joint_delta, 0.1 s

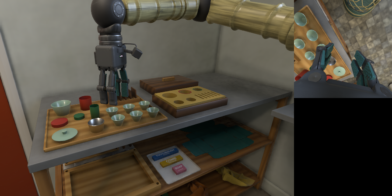R joints 107 36 78 111 103 83 -111, 668 -47 172, 0 1 -100, -8 100 1, 64. Torso joints 598. Camera 380 364 349, 38 -86 -36, -92 -40 -1

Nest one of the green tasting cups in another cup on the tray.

R481529482485471491454500
